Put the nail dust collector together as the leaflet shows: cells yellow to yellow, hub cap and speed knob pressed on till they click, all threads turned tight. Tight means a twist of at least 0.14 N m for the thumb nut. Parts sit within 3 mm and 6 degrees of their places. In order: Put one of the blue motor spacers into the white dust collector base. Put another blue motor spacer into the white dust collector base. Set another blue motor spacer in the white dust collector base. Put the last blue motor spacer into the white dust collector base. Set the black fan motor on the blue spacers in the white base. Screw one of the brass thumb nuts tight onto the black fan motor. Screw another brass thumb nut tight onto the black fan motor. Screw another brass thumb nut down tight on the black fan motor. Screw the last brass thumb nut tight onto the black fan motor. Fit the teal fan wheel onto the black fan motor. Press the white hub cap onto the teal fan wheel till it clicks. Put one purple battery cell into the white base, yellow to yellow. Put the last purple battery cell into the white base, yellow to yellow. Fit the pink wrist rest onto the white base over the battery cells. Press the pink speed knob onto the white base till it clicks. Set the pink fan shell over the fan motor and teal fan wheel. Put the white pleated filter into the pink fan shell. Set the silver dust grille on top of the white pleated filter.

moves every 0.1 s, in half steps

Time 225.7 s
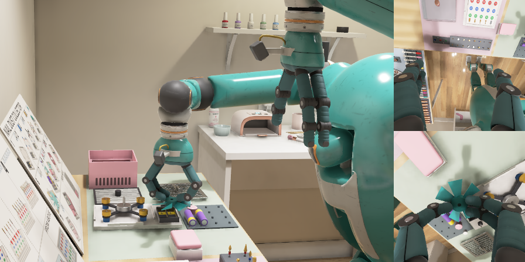C512 R492603538501600500405501531021t500480630i512518631m488517630e502553612 L541542459501600501474500597126t500575645i512426647m488426647e597513420

R382500563
R392500558
R408500551
R431500537500502502500
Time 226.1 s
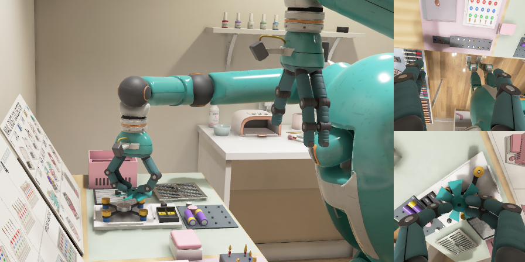C512 R467603552501600499405501532021t500480630i512518631m488517630e502551617 L541542459501600501474500597126t500575645i512426647m488426647e597513420

R454506524
R475506512
R490504505
hold
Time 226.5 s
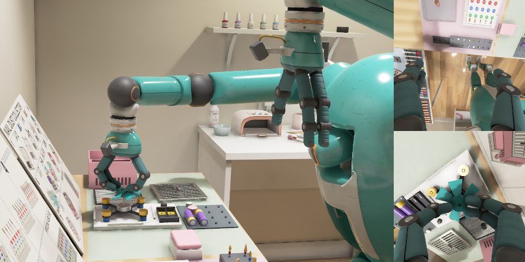C512 R462604554501600499406501533021t500480630i512518631m488517630e502551617 L541542459501600501474500597126t500575645i512426647m488426647e597513420

hold
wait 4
R502500500
R504500502500504502500
R506500502498506502500
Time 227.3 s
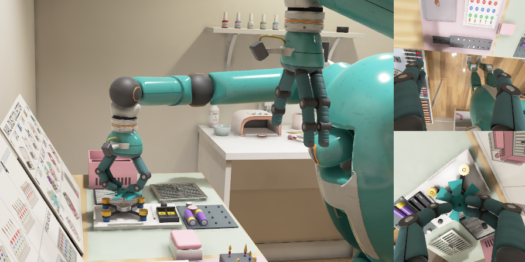C512 R462604554500600499406500535021t500480630i512518631m488517630e503551618 L541542459501600501474500597126t500575645i512426647m488426647e597513420

R506500502498506500500
R504502502498506500500
R502506500
R500510500
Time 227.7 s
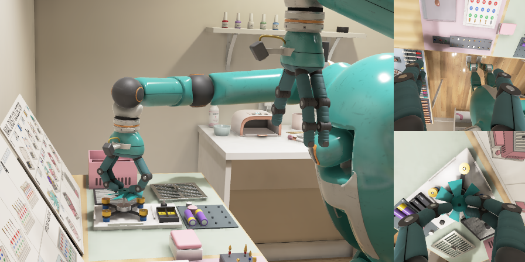C512 R463605554499600498407500538021t500480630i512518631m488517630e503551619 L541542459501600501474500597126t500575645i512426647m488426647e597513420

R500512500
R500510500
R500500500
hold
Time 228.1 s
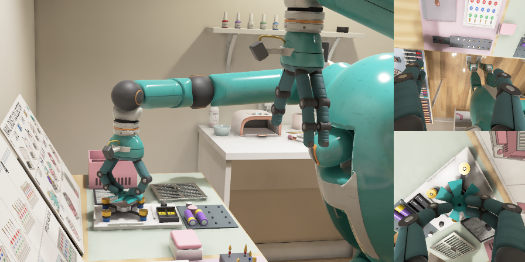C512 R463606554499600498407500538021t500480630i512518631m488517630e503552619 L541542459501600501474500597126t500575645i512426647m488426647e597513420

Rt500508496i500494498m500495499
hold
hold
hold
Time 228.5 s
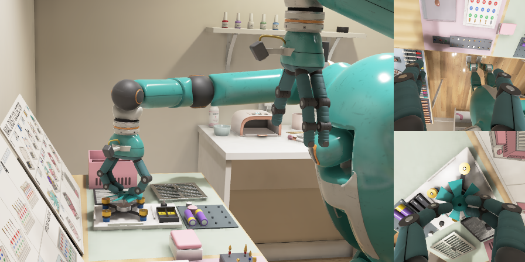C512 R463606555499600498407500538021t500480630i512518631m488518631e503552619 L541542459501600501474500597126t500575645i512426647m488426647e597513420

hold
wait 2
R500502500502498498500
R502502498504496496500
R502504498
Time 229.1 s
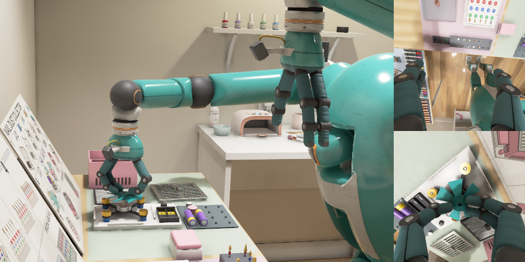C512 R463606554501600500407501536021t500481630i512518631m488518632e503552618 L541542459501600501474500597126t500575645i512426647m488426647e597513420

R502508498
R502510500
R502512500
R502512498
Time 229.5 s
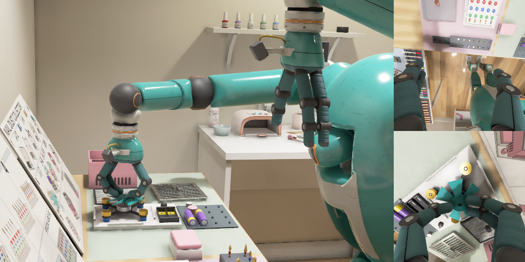C512 R463608554501600500407501536021t500481630i512519631m488518632e503553618 L541542459501600501474500597126t500575645i512426647m488426647e597513420

R502512498
R502510498
R502510498
R502512498
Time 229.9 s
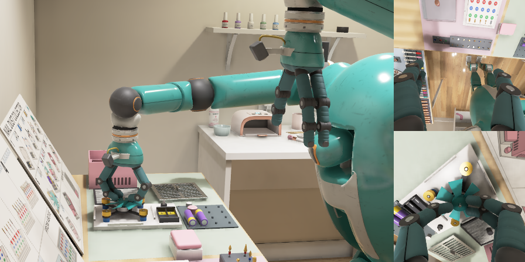C512 R463610554501600500407501536021t500481630i512518631m488518632e503554618 L541542459501600501474500597126t500575645i512426647m488426647e597513420

R502512498
R500500500
hold
Rm500494497
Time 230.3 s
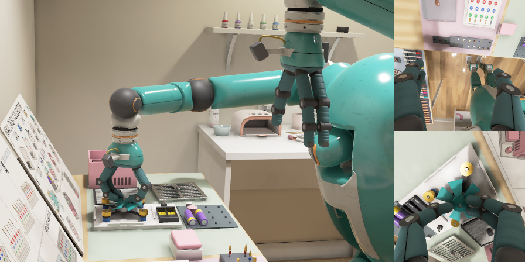C512 R463610554501600500407501536021t500481630i512519631m488518632e503554618 L541542459501600501474500597126t500575645i512426647m488426647e597513420

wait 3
Rt500506497
Rt500503499i500497499m500497499
Rt500499500i500501500m500501500
Rt500498500i500502500m500502500
Rt500497500i500503500m500503500
Rt500495500i500505500m500505500
Ri500505500m500506500
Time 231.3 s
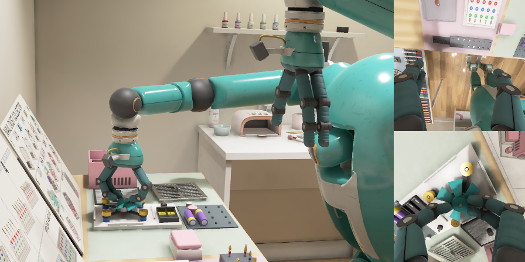C512 R463610554501600500407501536028t500477630i512522632m488521631e503554618 L541542459501600501474500597126t500575645i512426647m488426647e597513420

Rm500504500
Ri500501499m500502499
hold
hold
R500496500
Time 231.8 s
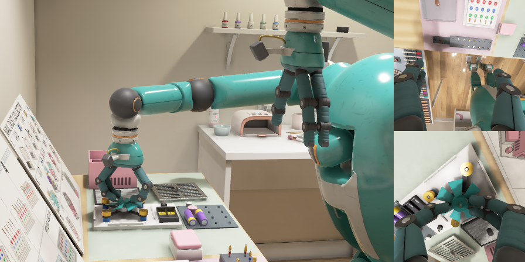C512 R463610554501600500407501536032t500475630i512524631m488524631e503554618 L541542459501600501474500597126t500575645i512426647m488426647e597513420

R500490500500498500500
R506480504500494500500
R515472509500488500500
R532472520500476500500
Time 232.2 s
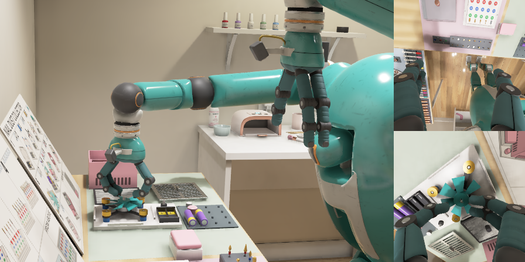C512 R464607555501600500406501533032t500475630i512524631m488524631e503553619 L541542459501600501474500597126t500575645i512426647m488426647e597513420

R550482530500462500500
R571496543500448500500
R586508554500436500500
R595520559502428500500
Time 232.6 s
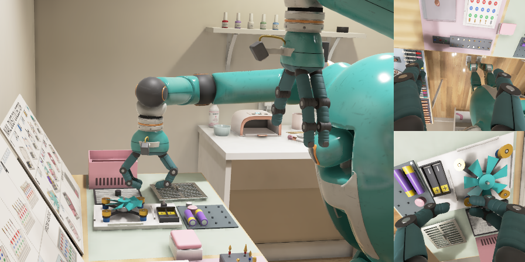C512 R479605564500600500400500495032t500475630i512524631m488524631e506552634 L541542459501600501474500597126t500575645i512426647m488426647e597513420

R597534559502426498500e532502580
R588540554500432498500e533502570
R576542546500442498500e530504558
R555534534500458498500
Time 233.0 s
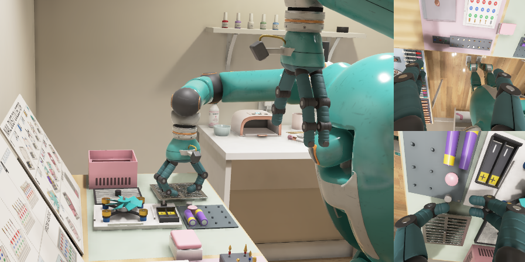C512 R498612576499600500415499448032t500475630i512524631m488524631e513553649 L541542459501600501474500597126t500575645i512426647m488426647e597514420

R536522521500474498500
R519510511500486498500
hold
R500502502502498500500
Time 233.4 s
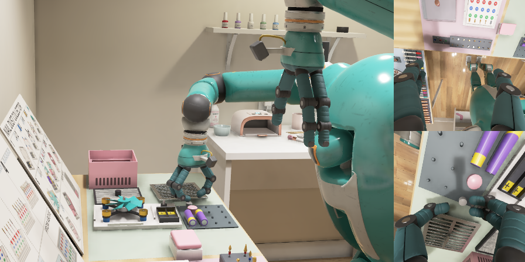C512 R503616579500600499423500437032t500475630i512524631m488524631e515553653 L541542459500600501474500597126t500575645i512426647m488426647e597514420

hold
R500500500
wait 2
R496502496t500505500i500495500m500495500
R492506495
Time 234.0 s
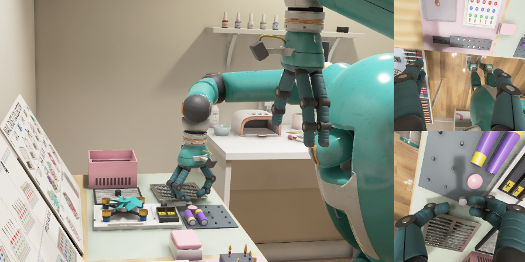C512 R503616579500600500423500437032t500475630i512524631m488524631e515554652 L541542459501600501474500597126t500575645i512426647m488426647e597514420

R492508495t500501500i500499500m500499500
R496508498t500503498i500498499m500499499
R500512500t500501500i500499500m500498500
R500516500t500501499i500497499m500497499
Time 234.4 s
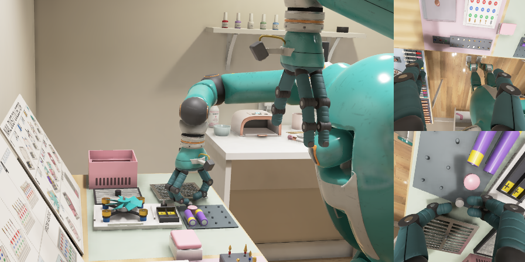C512 R501618578500600500423500436023t500480629i512520630m488520630e515555652 L541542459501600501474500597126t500575645i512426647m488426647e597514420

R500514500t500504498i500495498m500495498
R500508500t500501500i500499500m500499500
Rt500499501i500501501m500501501
hold
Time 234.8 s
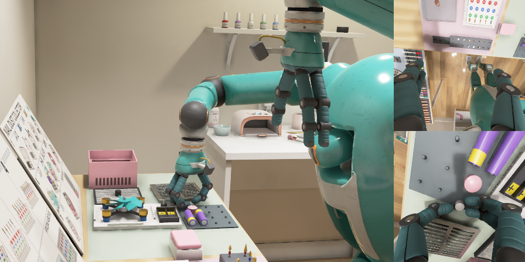C512 R501620578500600500423500437021t500481629i512518630m488518630e515556651 L541542459501600501474500597126t500575645i512426647m488426647e597514420

Rt500499501
hold
Rt500504500i500496500m500496500
Rt500506500i500495500
Ri500495500m500495500
Rt500504500i500495500m500495500
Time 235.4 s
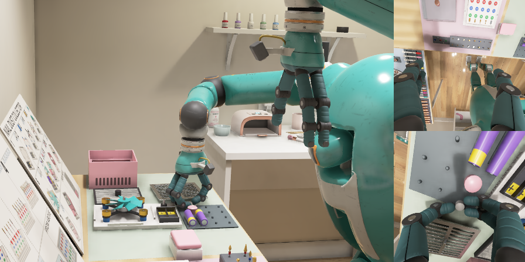C512 R501620578500600500423500437014t500484629i512515630m488516630e515556651 L541542459501600501474500597126t500575645i512426647m488426647e597514420

Ri500495500m500495500
Rt500503500i500495500m500495500
Rt500498500i500495500m500501500
Ri500495500
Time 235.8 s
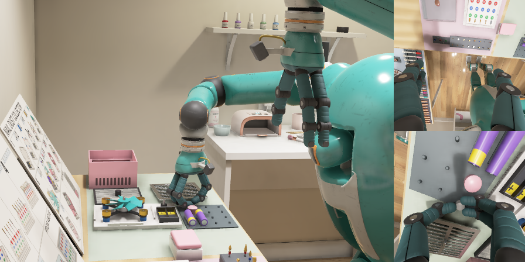C512 R501620578500600500423500437007t500486630i512509631m488512631e515556651 L541542459501600501474500597126t500575645i512426647m488426647e597514420

R500502500t500500499i500500499m500499500
Rt500504498i500499499m500496499
Rt500507497i500498498m500494498
Rt500505498m500496498
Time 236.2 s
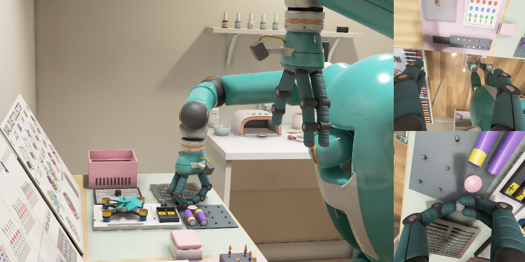C512 R501620578500600500423500437006t500487629i512508630m488512631e515556651 L541542459501600501474500597126t500575645i512426647m488426647e597514420

R500500500t500505498i500497498m500495497
R500496500i500496498m500494497
R496488498
R481476489t500505498m500493497
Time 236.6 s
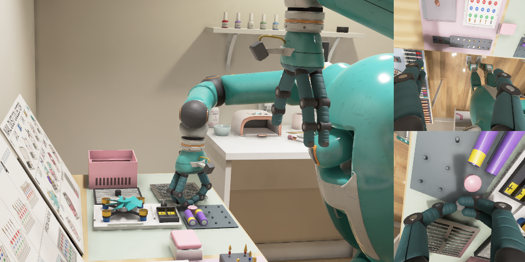C512 R501619578500600500423500437004t500488629i512506629m488511631e515556651 L541542459501600501474500597126t500575645i512426647m488426647e597514420

R464466479t500506497
R439458462i500498500
R416454450t500506497m500492496
R397456440m500491495
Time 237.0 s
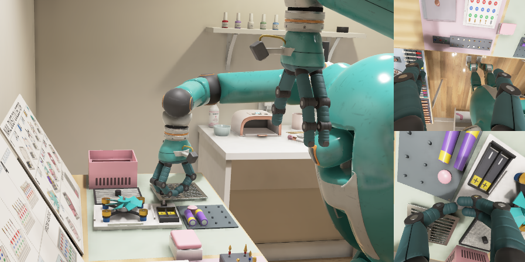C512 R489610570500600500423500436003t500488629i512505629m488512632e510553642 L541542459501600500474500597126t500575645i512426647m488426647e597514420

R391466434t500507497i500498500
R399480439t500507496m500490494e471486410
R416492452t500508495i500497499m500489494e480488421
R441500466m500489493e490494445
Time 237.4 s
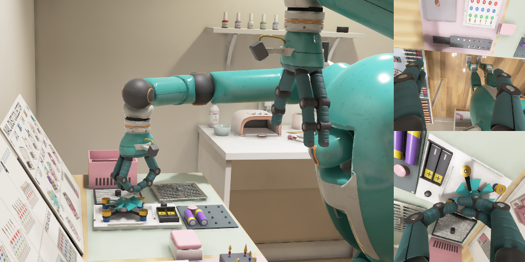C512 R468605558501600500423501436002t500489629i512505629m488512632e503551623 L541542459501600500474500597126t500575645i512426647m488426647e597514420

R464506481t500509495i500496499m500488493
R483506491
hold
hold
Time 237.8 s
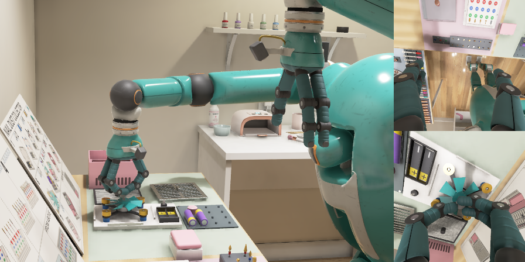C512 R463606555500600500423500436002t500489630i512504630m488512632e502551618 L541542459501600500474500597126t500575645i512426647m488426647e597514420

hold
hold
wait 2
R500500500498500502500
R500498500496500504500
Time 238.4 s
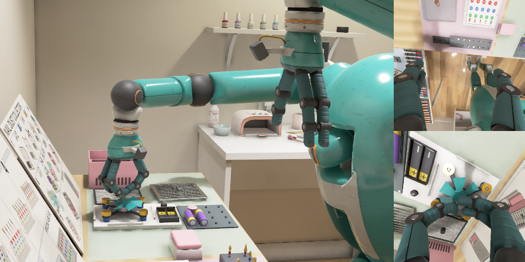C512 R463606555499600500423499436002t500489630i512504630m488512632e503551619 L541542459501600501474500597126t500575645i512426647m488426647e597514420

R502496502493500509500
R502498502491500511500
R502500502489500513500
R504500500489500515500
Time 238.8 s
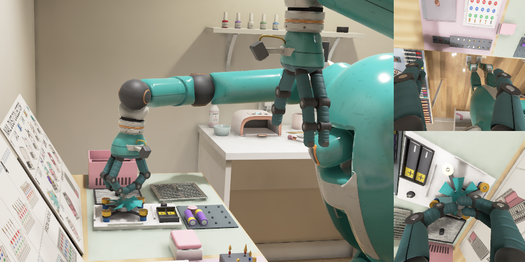C512 R463605555493600495423491437002t500489630i512504630m488512632e504551625 L541542459501600501474500597126t500575645i512426647m488426647e597514420

R504500500491500513500
R502500500491500511500t500509494i500498499m500487492
hold
hold
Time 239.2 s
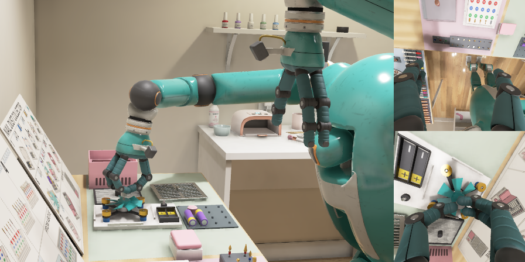C512 R463605555484598487424480438002t500489630i512504630m488512632e505553630 L541542459501600501474500597126t500575645i512426647m488426647e597514420

hold
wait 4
R502500500
hold
R502502500
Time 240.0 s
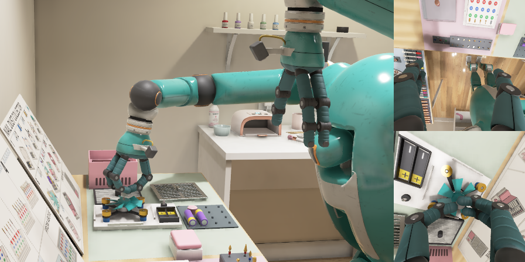C512 R464605555484598487424480438002t500489630i512504630m488512632e505553630 L541542459501600501474500597126t500575645i512426647m488426647e597514420

R500506500
R500508500
R500508500
R500508500
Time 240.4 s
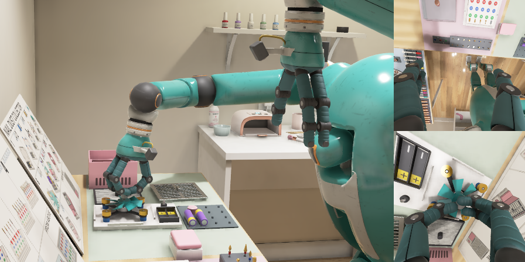C512 R464606554484598487424480438002t500489630i512504630m488512632e505553630 L541542459501600501474500597126t500575645i512426647m488426647e597514420

R500508500
R500500500
hold
Ri500499500m500487491
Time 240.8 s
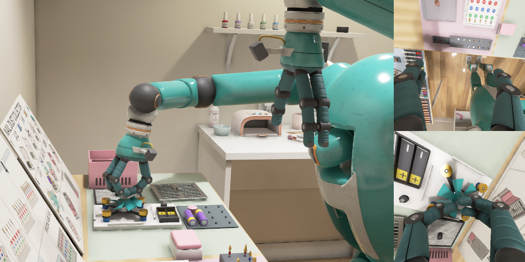C512 R463607555484598487424480438002t500489630i512504630m488512632e505553630 L541542459501600501474500597126t500575645i512426647m488426647e597514420

hold
hold
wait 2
R502502500
R502506500
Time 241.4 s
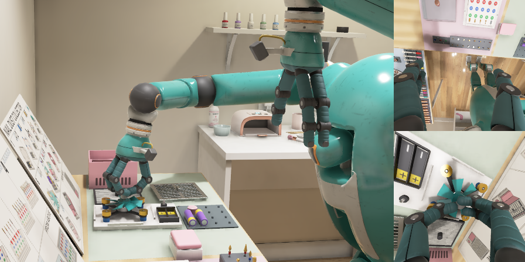C512 R463607555484598487424480438002t500489630i512504630m488512632e505553630 L541542459501600501474500597126t500575645i512426647m488426647e597514420

R502510500
R502512500
R502510498
R502514498
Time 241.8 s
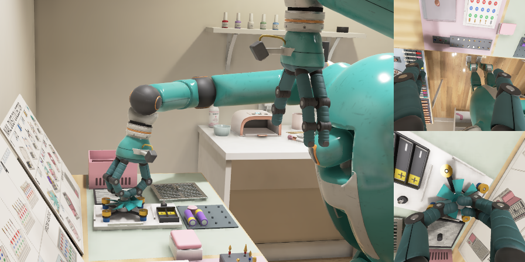C512 R463608555484598487424479438002t500489630i512504630m488512632e505554630 L541542459501600501474500597126t500575645i512426647m488426647e597513420

R502516500
R502520500
R500500500500500500500
R502500498i500499502
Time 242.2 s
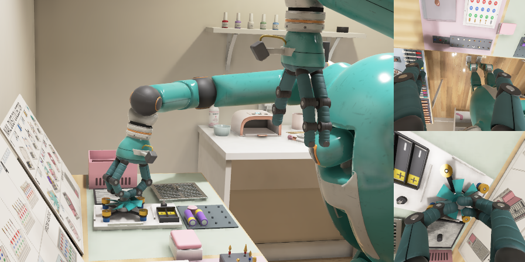C512 R463608555483598487424479438002t500489629i512505629m488512631e505554630 L541542459501600501474500597126t500575645i512426647m488426647e597514420

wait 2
Rm500486490
hold
Rt500506497i500500501m500490494
Rt500501499m500498499
Rt500499500i500501500m500501500
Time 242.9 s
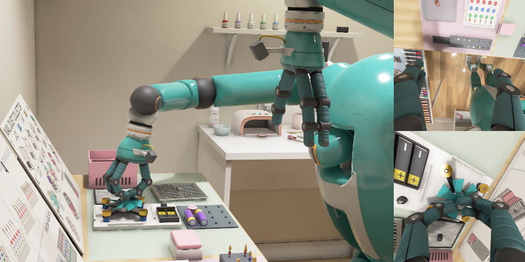C512 R463608555483598487424479438002t500489630i512504630m488512632e505554630 L541542459501600501474500597126t500575645i512426647m488426647e597514420

Rt500497500i500503500m500503500
Rt500496500i500504500m500504500
Rt500494500i500508500m500506500
Rt500494500i500512501m500508499
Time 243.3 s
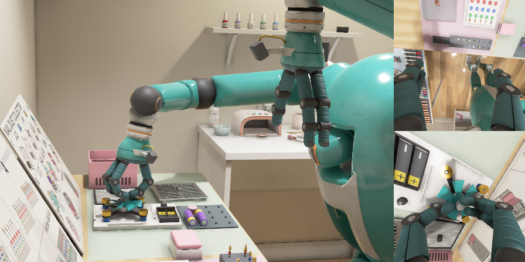C512 R464608554483598487424479438013t500483630i512510630m488517632e505554630 L541542459501600501474500597126t500575645i512426647m488426647e597514420

Rm500503499
hold
hold
R500498500502500498500
